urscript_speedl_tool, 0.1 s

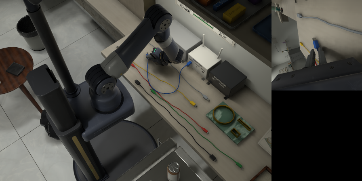R -41 1389 1154, -63 60 49, 60 78 -17, 13. Camera 1418, -7 83 55, 100 9 0

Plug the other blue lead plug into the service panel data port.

speedl(in_tool([0.006, -0.019, -0.012, -0.03, 0.21, -0.24]), a=5)
rq_move(225)
